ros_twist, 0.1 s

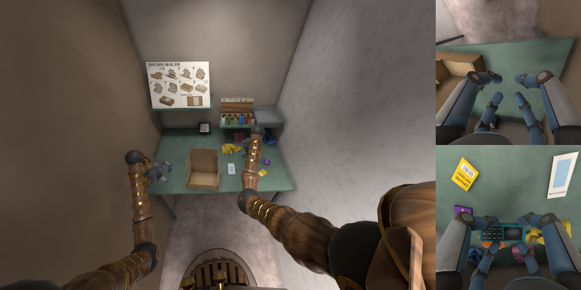R 780 -359 105, 21 -7 -98, 86 48 15, 66, tips 0 -43 178, 41 -1 178, -1 43 178, -42 1 178. L 653 257 146, 21 -23 -95, -51 80 -31, 44, tips 0 32 179, 32 0 179, 0 -31 179, -32 0 179. Base. Head -8 47. Camera 118 -12 973, 66 -10 -74, -14 -99 0

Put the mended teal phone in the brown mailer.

right_twist: {linear: {x: -0.181, y: 0.102, z: 0.078}, angular: {x: -0.02, y: -0.17, z: 0.04}}
right_gripper: {position: 0.051}
right_thumb: {thumb_x: 0.000, thumb_y: 0.000, thumb_z: 0.000}
right_index: {index_x: 0.000, index_y: 0.000, index_z: 0.000}
right_middle: {middle_x: 0.000, middle_y: 0.000, middle_z: 0.000}
right_ring: {ring_x: 0.000, ring_y: 0.000, ring_z: 0.000}
left_twist: {linear: {x: 0.000, y: 0.000, z: 0.000}, angular: {x: 0.00, y: 0.00, z: 0.00}}
left_gripper: {position: 0.044}
left_thumb: {thumb_x: 0.000, thumb_y: 0.000, thumb_z: 0.000}
left_index: {index_x: 0.000, index_y: 0.000, index_z: 0.000}
left_middle: {middle_x: 0.000, middle_y: 0.000, middle_z: 0.000}
left_ring: {ring_x: 0.000, ring_y: 0.000, ring_z: 0.000}
cmd_vel: {linear: {x: 0.000, y: 0.000}, angular: {z: 0.00}}
head: {pan: 0.00, tilt: 0.00}
